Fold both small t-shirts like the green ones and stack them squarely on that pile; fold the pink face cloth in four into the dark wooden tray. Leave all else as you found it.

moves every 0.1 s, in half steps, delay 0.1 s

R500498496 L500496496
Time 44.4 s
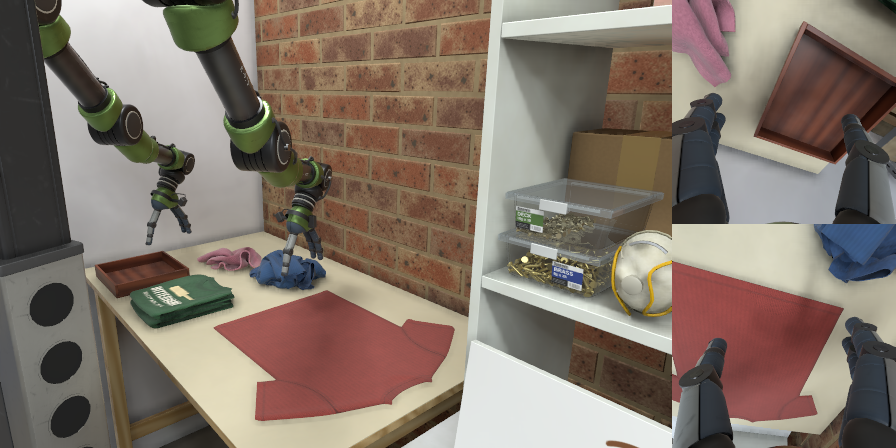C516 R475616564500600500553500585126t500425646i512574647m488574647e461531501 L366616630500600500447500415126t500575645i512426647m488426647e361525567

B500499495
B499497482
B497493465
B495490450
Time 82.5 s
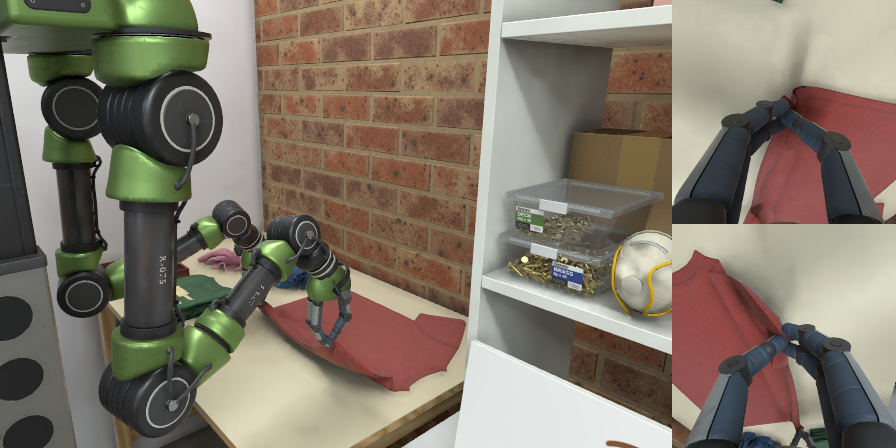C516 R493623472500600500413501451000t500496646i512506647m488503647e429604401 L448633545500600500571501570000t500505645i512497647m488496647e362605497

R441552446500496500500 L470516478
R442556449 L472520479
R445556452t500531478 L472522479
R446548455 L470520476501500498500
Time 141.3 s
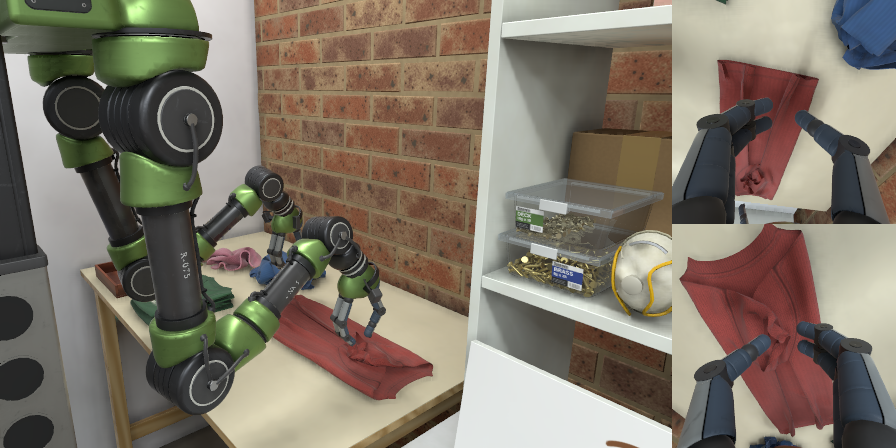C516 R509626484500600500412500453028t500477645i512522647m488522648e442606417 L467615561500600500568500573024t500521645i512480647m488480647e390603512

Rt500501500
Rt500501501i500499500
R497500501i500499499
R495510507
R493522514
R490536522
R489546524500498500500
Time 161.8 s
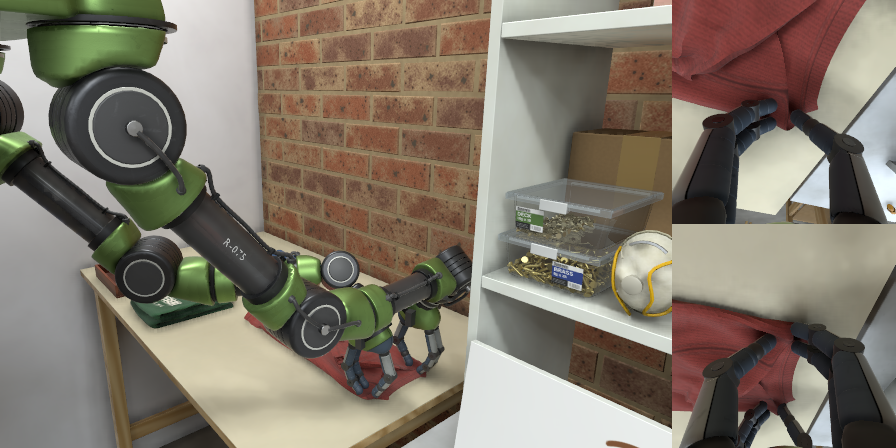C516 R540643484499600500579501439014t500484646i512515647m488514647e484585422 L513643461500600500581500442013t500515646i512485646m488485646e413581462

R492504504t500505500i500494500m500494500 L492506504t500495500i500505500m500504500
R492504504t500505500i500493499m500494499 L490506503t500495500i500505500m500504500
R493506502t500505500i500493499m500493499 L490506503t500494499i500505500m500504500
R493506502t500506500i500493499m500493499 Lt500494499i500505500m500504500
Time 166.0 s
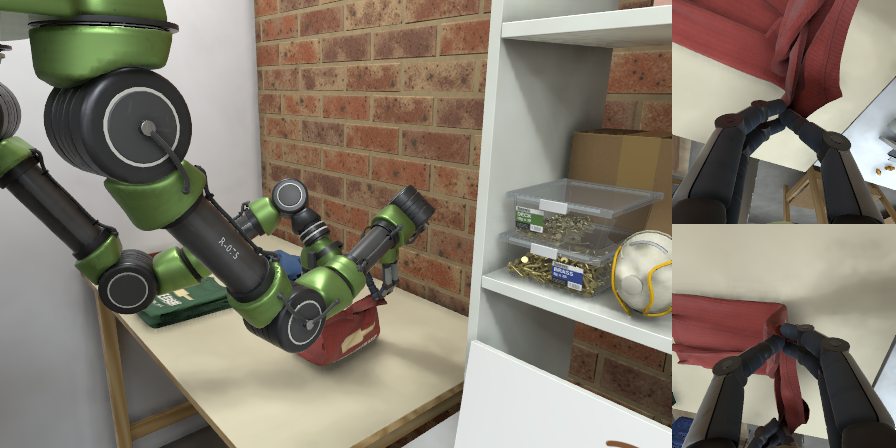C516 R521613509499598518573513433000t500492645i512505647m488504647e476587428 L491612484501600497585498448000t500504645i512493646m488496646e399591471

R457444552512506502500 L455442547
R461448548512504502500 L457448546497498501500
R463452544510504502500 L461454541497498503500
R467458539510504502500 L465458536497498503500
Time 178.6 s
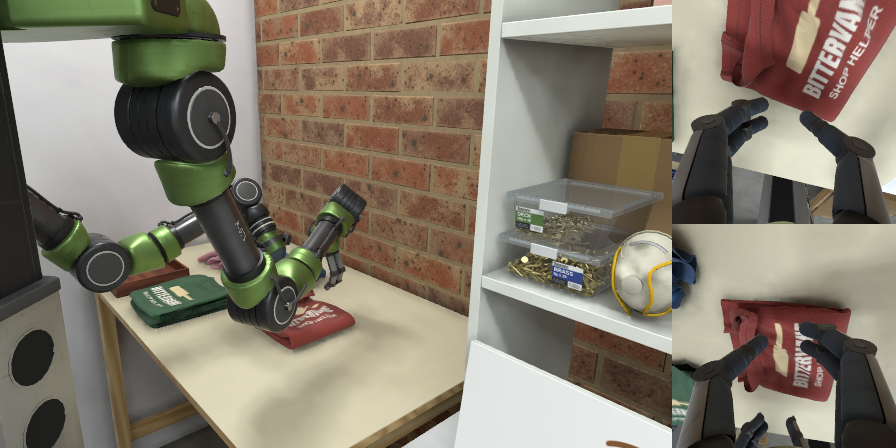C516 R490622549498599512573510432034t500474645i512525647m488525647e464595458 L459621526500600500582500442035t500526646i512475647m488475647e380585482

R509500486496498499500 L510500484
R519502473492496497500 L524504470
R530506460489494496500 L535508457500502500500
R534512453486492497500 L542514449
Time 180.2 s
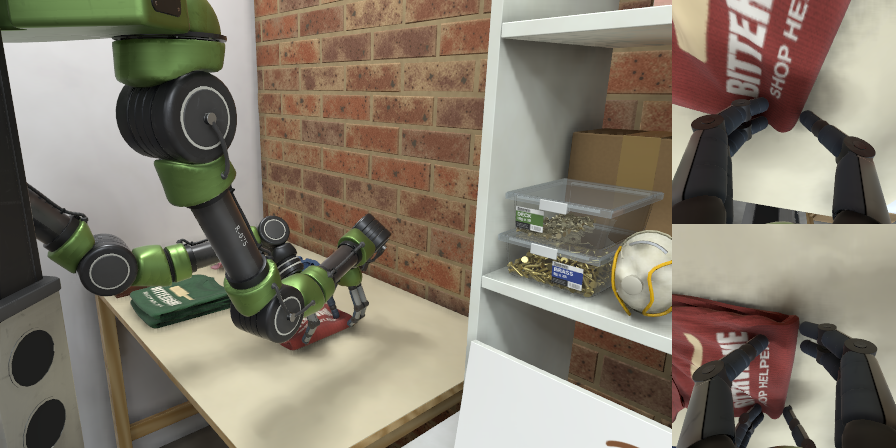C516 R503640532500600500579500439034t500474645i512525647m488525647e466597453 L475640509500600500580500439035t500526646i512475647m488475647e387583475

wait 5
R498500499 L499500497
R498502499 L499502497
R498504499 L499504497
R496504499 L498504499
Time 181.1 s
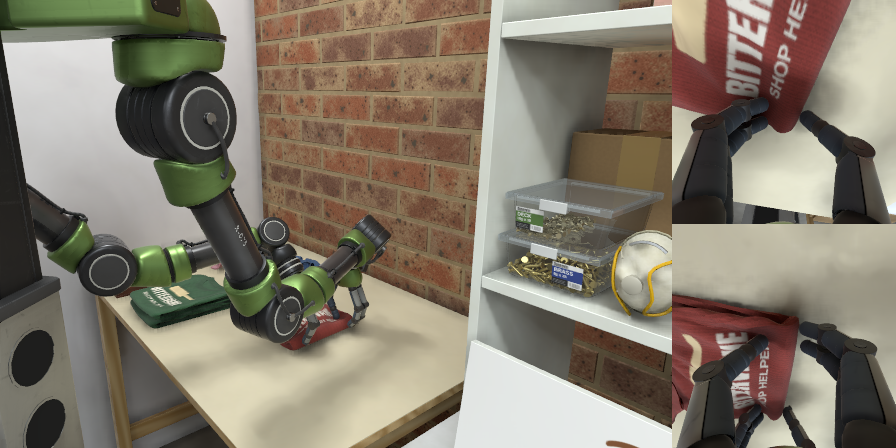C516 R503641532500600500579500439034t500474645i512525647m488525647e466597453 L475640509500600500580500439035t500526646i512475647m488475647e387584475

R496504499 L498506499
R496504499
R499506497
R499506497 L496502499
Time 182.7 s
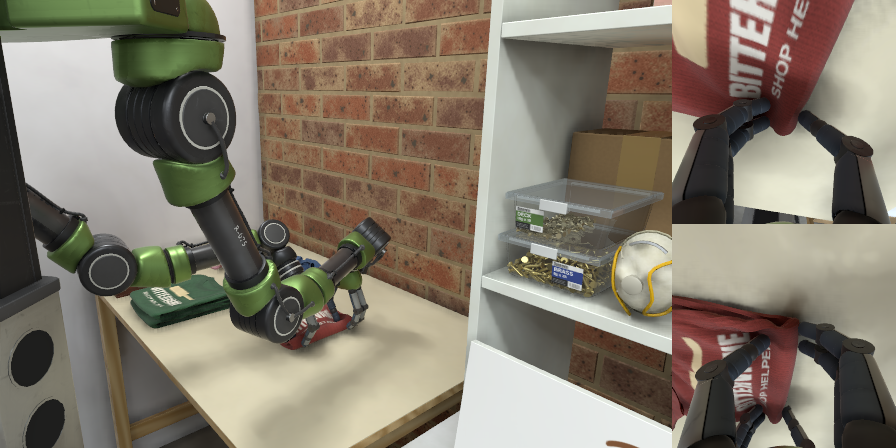C516 R503642533500600500579500439028t500477646i512522647m488522647e466597453 L475642509500600500580500439029t500523646i512478647m488478646e387583475

R496502500t500506500i500495500m500494500 L494504500t500495500i500505500
R496502500t500506500i500495500m500494500 L494502500t500495500i500505500m500505500
R496502500t500506500i500495500m500494500 L494502500t500495500i500505500m500505500
R496504500t500507499i500495500m500494499 L494504500t500495500i500505500m500505500
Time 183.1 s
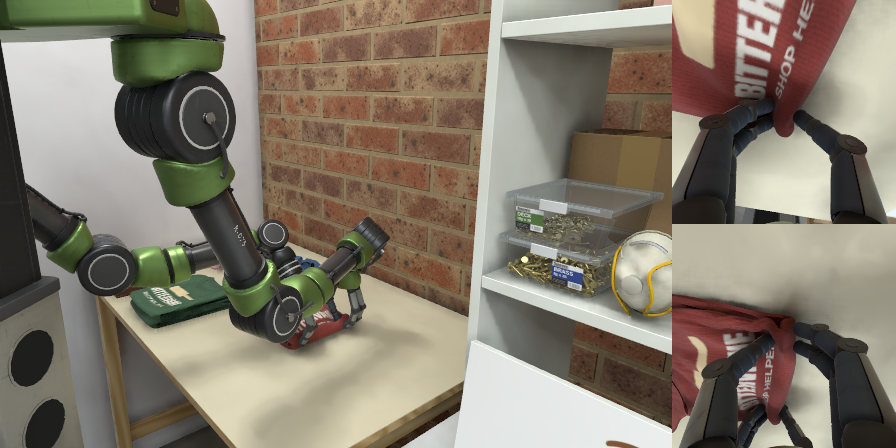C516 R502642533500600500579500439018t500482646i512518647m488516647e466597453 L474642510500600500580500439019t500518646i512482647m488482646e387584475

R495504502t500502499i500495500m500494499 L494504500t500494500i500505500m500505500
R494502500i500494500m500494499 L494504500t500494500i500505500m500505500
R494502500i500494500m500494500 Lt500494500i500506500m500505500
R493502502i500494500m500494500 L496504500t500493500i500506500m500506500
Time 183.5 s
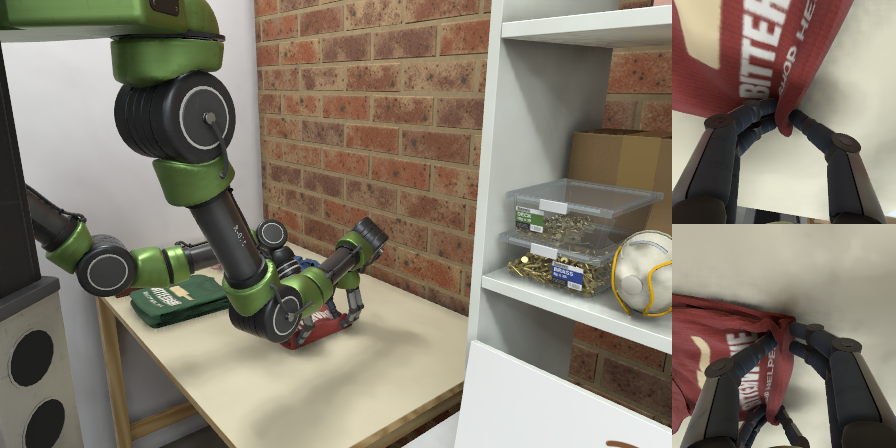C516 R502642533500600500579500439011t500484646i512513647m488511647e466597453 L474642510500600500580500439011t500513646i512485647m488486647e386584475

Ri500493499m500494499 L494504500t500498499i500507499
Ri500493499m500493499 Li500502499m500507499
Ri500493499m500493499 L496504499m500508499
R497504501i500493499m500493499
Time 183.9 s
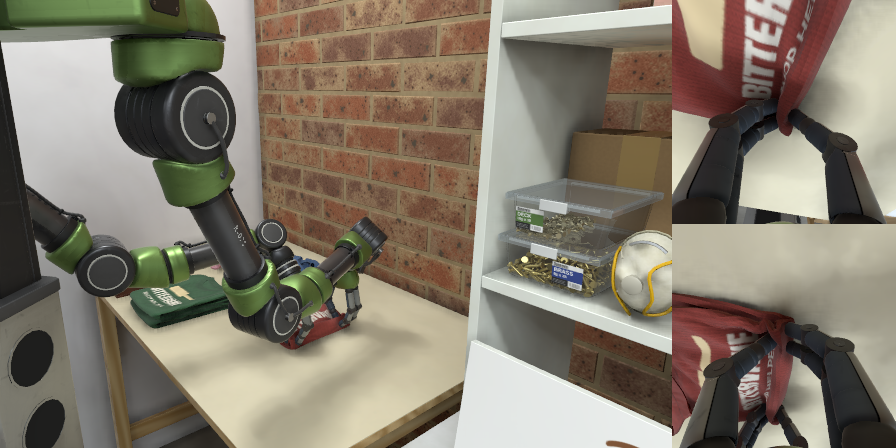C516 R501642534500600500579500439007t500484645i512508647m488508647e466597453 L473642510500600500580500439008t500513647i512487648m488489648e386584475

Rt500501500i500493499m500493499 Lt500493497i500505498m500504498
Rt500511496i500491495m500490495 Lt500481491i500514494m500513493
R496502499t500523489i500482490m500481489 Lt500471483i500522489m500521488
Rt500533481i500474484m500473483 Lt500468480i500525487m500525486
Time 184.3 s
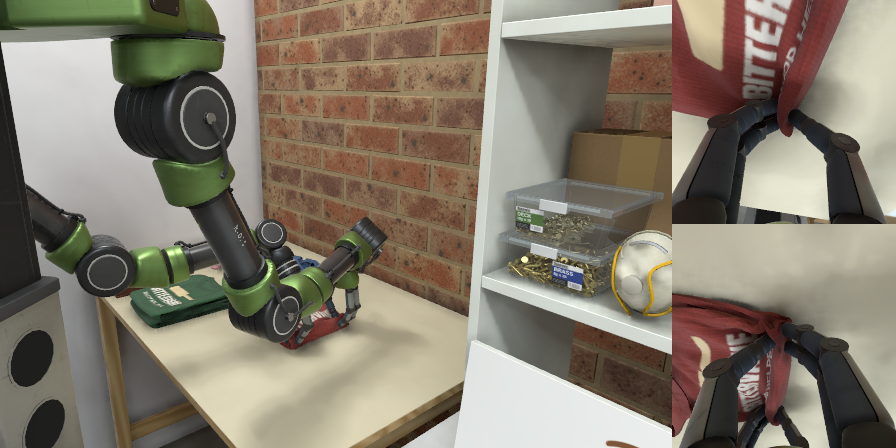C516 R501642534500600500579500439005t500483646i512505648m488505648e466597453 L473642510500600500579500439005t500512646i512488646m488491647e386584475

Rt500531482
Rt500530483i500476486m500474485
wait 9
R493486506503502499500 L492486504
R489472513 L486470510
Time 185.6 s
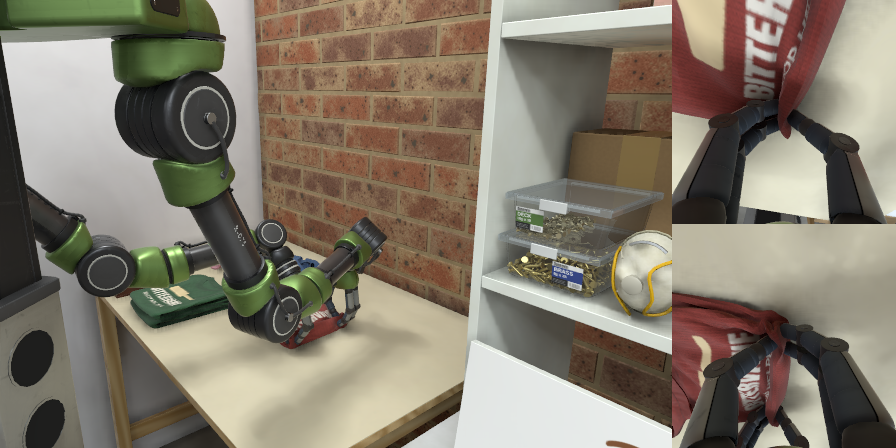C516 R501642534500600500579500439001t500486644i512503646m488504647e466597453 L473642510500600500579500439003t500511645i512490645m488492646e386584475

R484454522504504500500 L480454518
R478442526506504500500 L476444523i500523489
R473434533508506503500 L470436529
R467432537508506503500 L465432536
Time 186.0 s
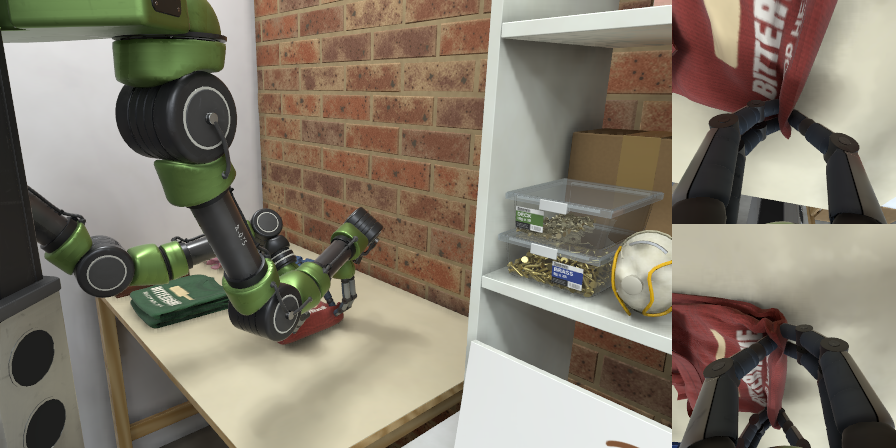C516 R499635537500600503578502438000t500486644i512503646m488503647e465597454 L471635514500600500580500439003t500511645i512490645m488492646e384585476

R463430544508506503500 L461432543
R461432548508504501500 L459434547
R461438548508504501500 L457438546
R462446546508504501500 L459444547500498500500
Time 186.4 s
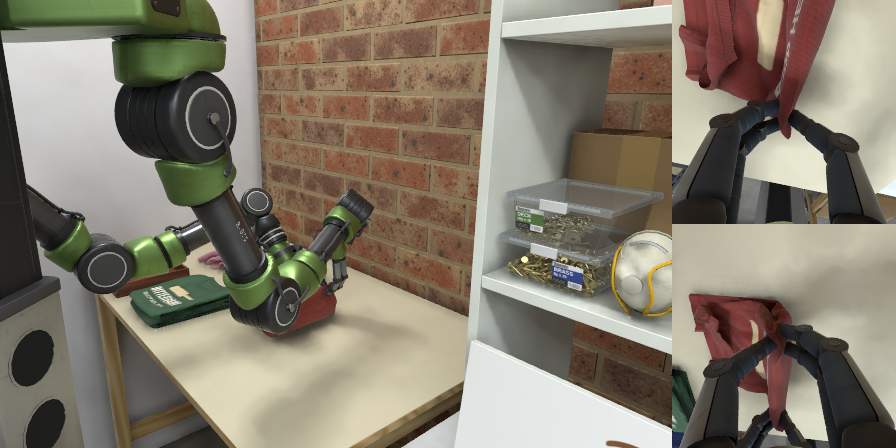C516 R493624545499600507576505435000t500486644i512503646m488503647e465595458 L465624521500600500580500439003t500511645i512490646m488492646e383584479

R464456540508502503500 L461454541
R468462535506502502500 L467464537
R479474522 L476476523
R487486512
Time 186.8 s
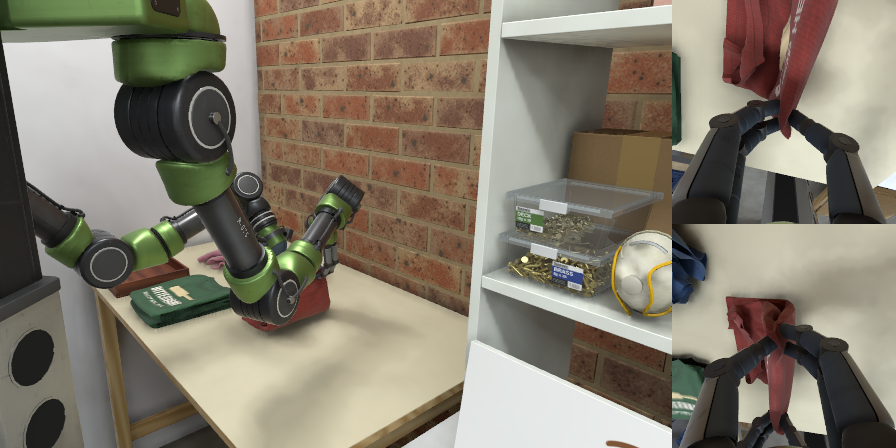C516 R488618551498599510575508435000t500486644i512503646m488503646e465594462 L459618527501600500580500440003t500511645i512490646m488492646e381583483

R495494502502500501500
hold
hold
hold
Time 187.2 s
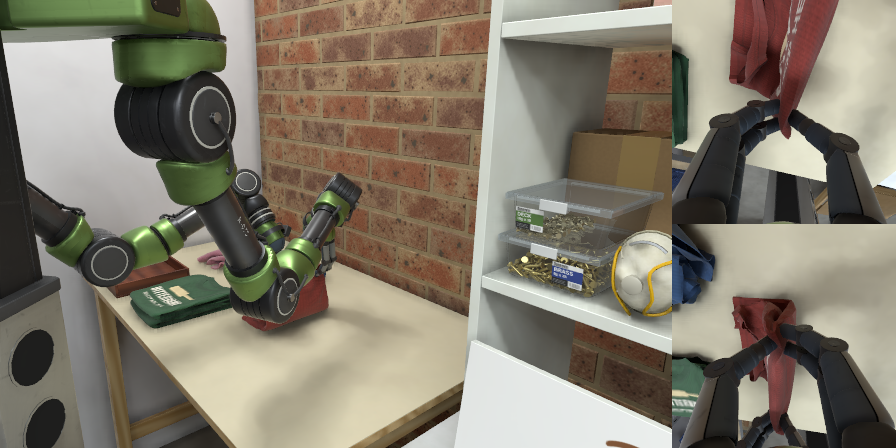C516 R487616552498599511575509435000t500486644i512503646m488503646e464593463 L458616529500600500580500440003t500511645i512490646m488492646e381583484

hold
hold
hold
L496500499
R498498499
hold
L497498497
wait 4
R498492499e501494503 L496492499e501492503
R498482499e501482503 L496482499e501482503
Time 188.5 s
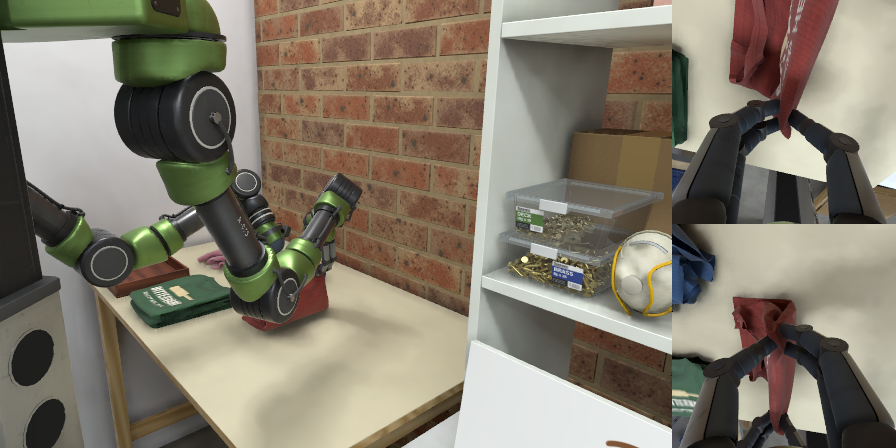C516 R487616552498599511575509435000t500486644i512503646m488503646e464593463 L458616529500600500580500440003t500511645i512490646m488492646e381583484

R498466499e499468502 L496468499e501466503
R497452497e499454502 L498454499e501454503
R497440497e501446503 L497440497e503444503
R497432497e502442505 L497432497e503440503
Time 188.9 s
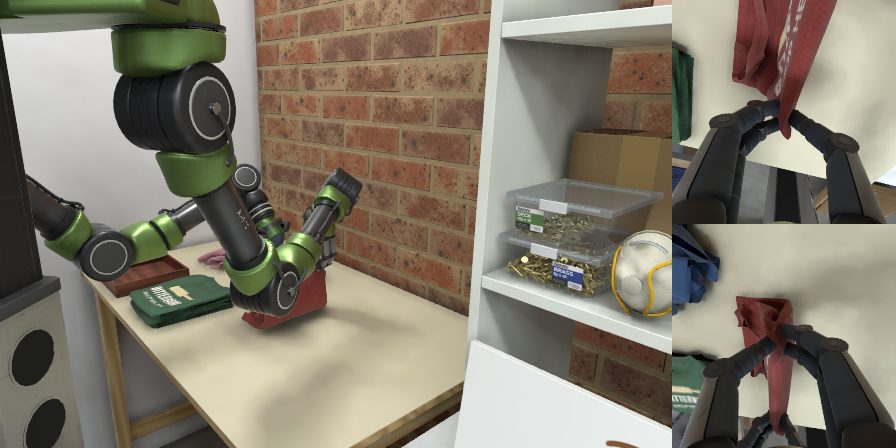C516 R487612553498599511575509435000t500486644i512503646m488503646e464589463 L458612529500600500580500440003t500511645i512490646m488492646e381579484

R498432499e502440505 L497432497e503440503
R498436499e502442505 L498436499e503440503
R498444499e501444503 L498442499e501442503
R498444499e501444503 L498444499e501444503
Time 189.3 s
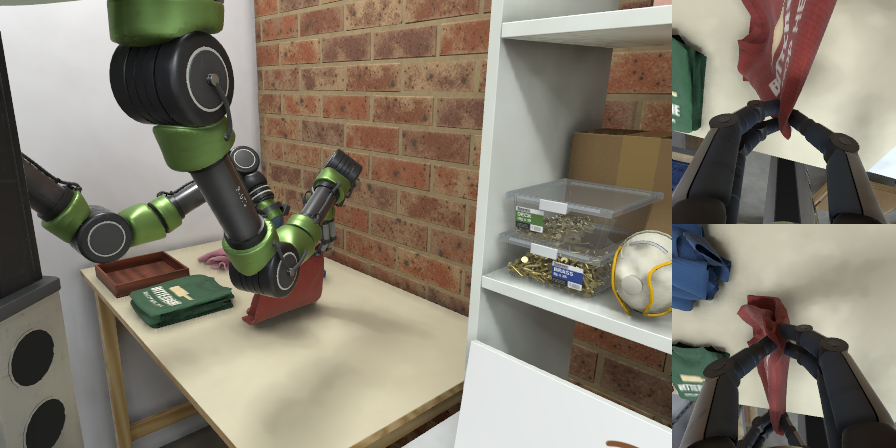C516 R487602552498599511575509435000t500486644i512503646m488503646e465580463 L458602529500600500580500440003t500511645i512490646m488492646e381570484

R498444499e501444503 L497444497e501444503
R499444497e501444503 L497446497e501444503
R497444497e501444503 L497444497e501444503
R497444497e501444503 L496444499e501444503
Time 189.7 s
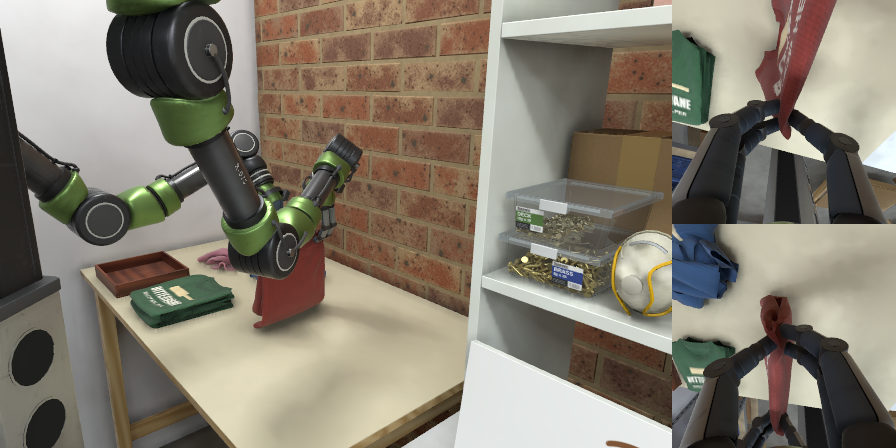C516 R487593553498599511575509435000t500486644i512503646m488503646e465571463 L458593529500600500580500440003t500511645i512490646m488492646e381561484

R496444499e501444503 L496444499e501444503
R498444499e501444503 L496444499e501444503
R498444499e501444503 L496444499e501444503
R498444499e501444503 L497444497e501444503
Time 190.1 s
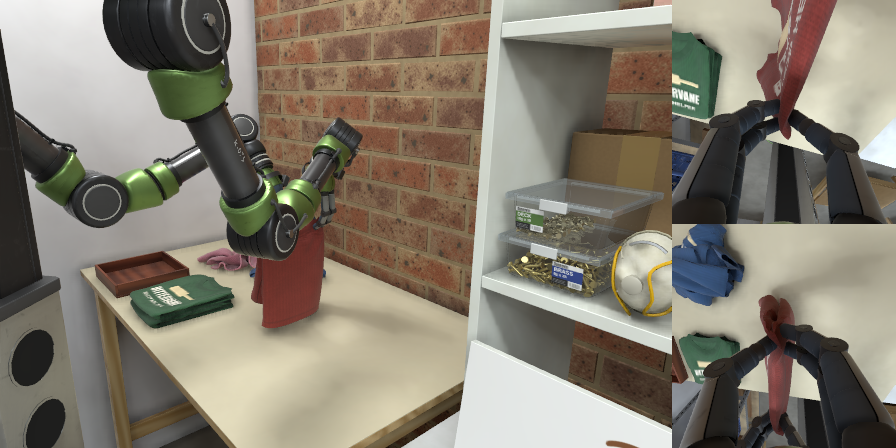C516 R487584552498599511575509435000t500486644i512503646m488503646e465562463 L458584529500600500580500440003t500511645i512490646m488492646e381552484

R498444499e501444503 L499444497e501444503
R498444499e501444503 L499446497e501444503
R497450497e500446500 L497450497e501444503
R497458497e499448497 L496458499e500446500
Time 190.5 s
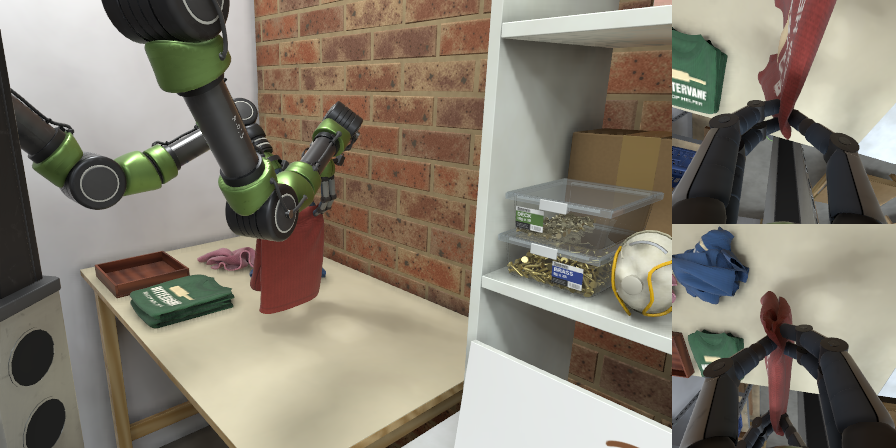C516 R487576553498599511575509435000t500486644i512503646m488503646e465553463 L458576529500600500580500440003t500511645i512490646m488492646e381543484

R497472497e499462497 L496472499e499462502
hold
R498494499
hold
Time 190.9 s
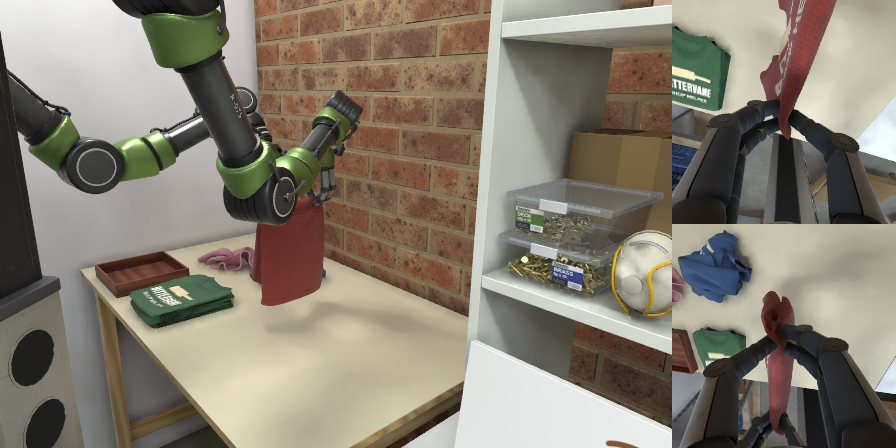C516 R487570552498599511575509435000t500486644i512503646m488503646e464547463 L458570529500600500580500440003t500511645i512490646m488492646e381537484

hold
hold
hold
hold
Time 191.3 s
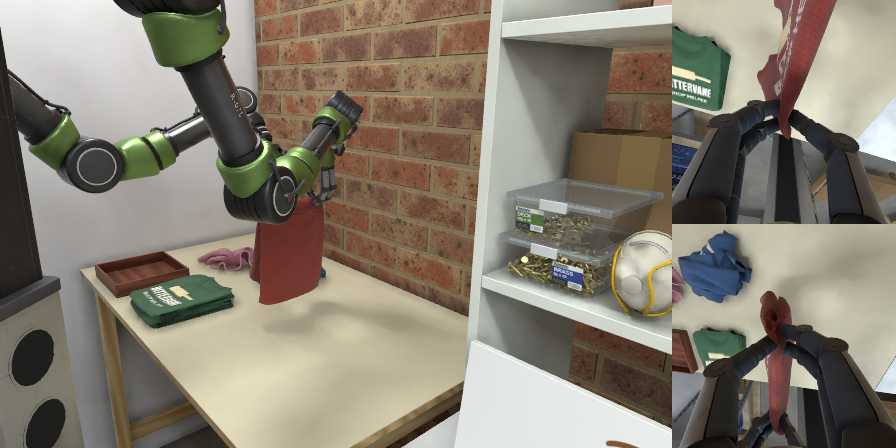C516 R487570553498599511575509435000t500486644i512503646m488503646e464547463 L458570529500600500580500440003t500511645i512490646m488492646e381537484

hold
L497498497
hold
hold
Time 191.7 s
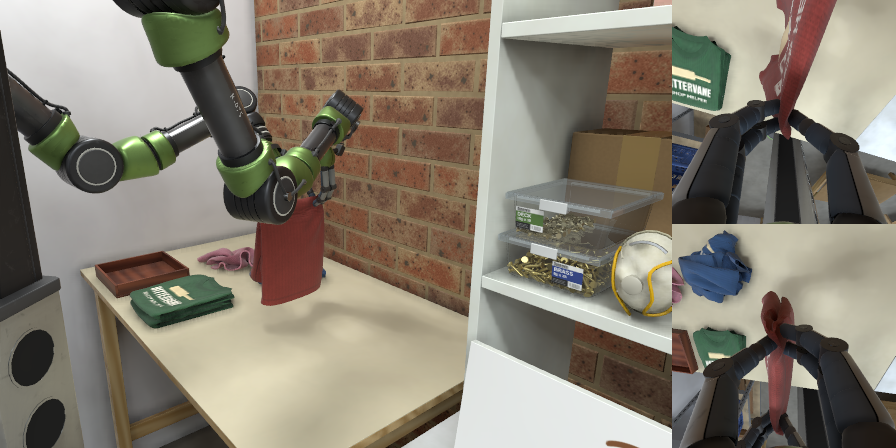C516 R487570553498599511575509435000t500486644i512503646m488503646e464547463 L458570529500600500580500440003t500511645i512490646m488492646e381537484

hold
hold
hold
hold
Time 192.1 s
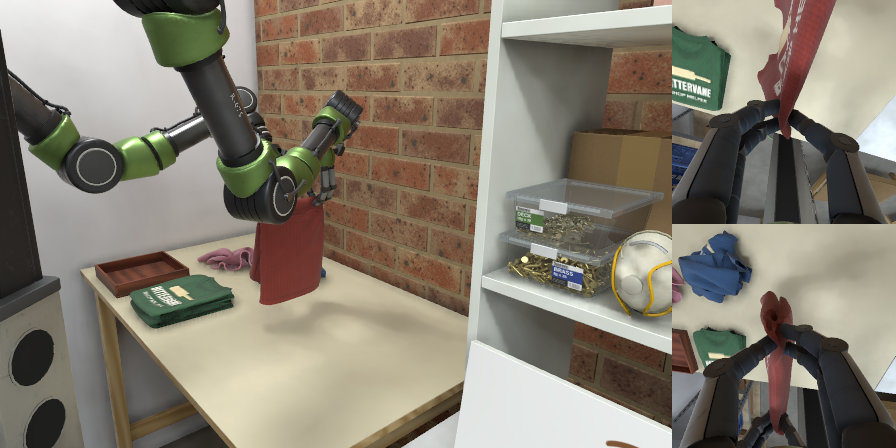C516 R487570553498599511575509435000t500486644i512503646m488503646e464547463 L458570529500600500580500440003t500511645i512490646m488492646e381537484

hold
hold
hold
hold
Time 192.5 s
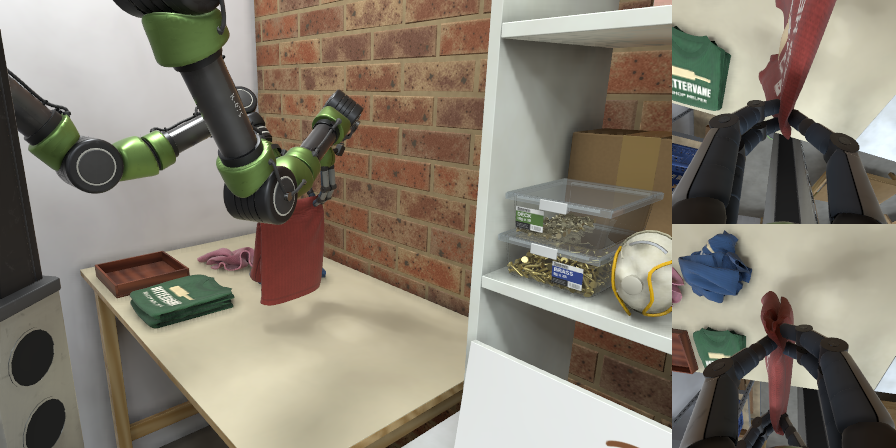C516 R487570553498599511575509435000t500486644i512503646m488503646e464547463 L458570529500600500580500440003t500511645i512490646m488492646e381537484

hold
hold
R500498487500506500500 L494498493503506497500
R502498477500512500500 L491498490506512496500
R505498468499516502500 L490498486508516495500
